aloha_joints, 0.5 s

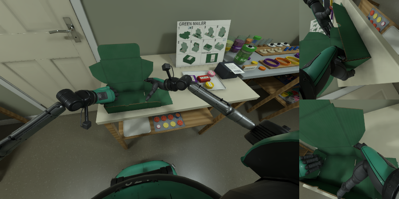R joints 30 46 -36 109 62 -45 62, 512 -68 62, -8 81 -58, 98 -5 -20, 96, tips 15 -33 110, 21 127 110, 4 126 112, -13 127 107, -30 122 87. L joints 34 51 -45 118 44 -49 -40, 511 128 31, 59 15 -79, -18 98 5, 30, tips 15 -24 124, 21 -70 126, 4 -70 125, -13 -66 121, -27 -66 109. Torso joints 233. Base. Head -11 45. Camera 138 -15 476, 59 -14 -79, -19 -98 3
[0.598, 0.897, -0.782, 2.062, 0.762, -0.849, -0.703, 0.32, 0.015, -0.024, 0.124, 0.021, -0.070, 0.126, 0.004, -0.070, 0.125, -0.013, -0.066, 0.121, -0.027, -0.066, 0.109, 0.524, 0.798, -0.629, 1.911, 1.077, -0.779, 1.084, 1.00, 0.015, -0.033, 0.110, 0.021, 0.127, 0.110, 0.004, 0.126, 0.112, -0.013, 0.127, 0.107, -0.030, 0.122, 0.087, 0.233, 0.000, 0.000, 0.000, -0.193, 0.783]

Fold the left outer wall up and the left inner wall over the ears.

[0.597, 0.893, -0.783, 2.061, 0.750, -0.853, -0.697, 0.30, 0.015, -0.025, 0.124, 0.021, -0.068, 0.125, 0.004, -0.070, 0.125, -0.012, -0.065, 0.121, -0.027, -0.066, 0.109, 0.392, 0.814, -0.592, 2.123, 0.605, -0.896, 1.505, 1.00, 0.015, -0.036, 0.106, 0.021, 0.130, 0.107, 0.004, 0.130, 0.108, -0.013, 0.131, 0.105, -0.031, 0.125, 0.083, 0.233, 0.000, 0.000, 0.000, -0.192, 0.783]
